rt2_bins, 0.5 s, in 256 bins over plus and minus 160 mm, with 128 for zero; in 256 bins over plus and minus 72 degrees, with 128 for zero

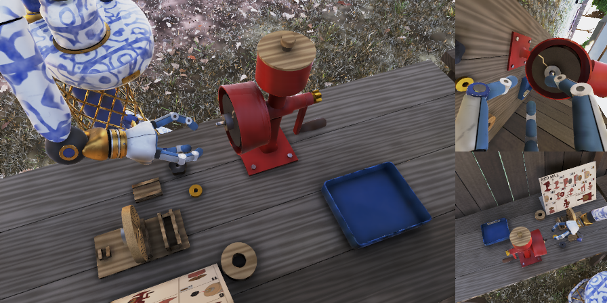R 548 8 153, 35 84 -41, 40 26 88, 53, tips 0 -35 147, 30 17 147, -30 17 147. Base. Camera 902 -194 734, -40 36 -84, 67 74 -1

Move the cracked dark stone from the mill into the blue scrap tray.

0 129 159 138 159 115 126 159 128 128 128 128 128 128 128 128 128 128 128 128
